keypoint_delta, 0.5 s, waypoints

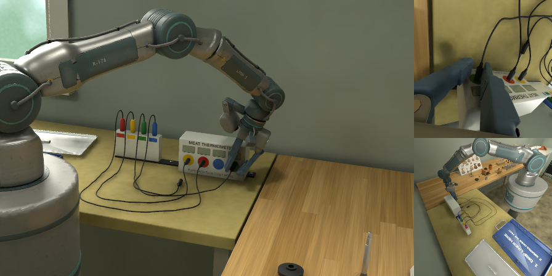R 100 725 1719, -34 93 10, -90 -36 24, 21. Base. Camera 1636, 2 35 94, 100 -4 0

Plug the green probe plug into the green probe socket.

R498473493488496502515508495 B500500500
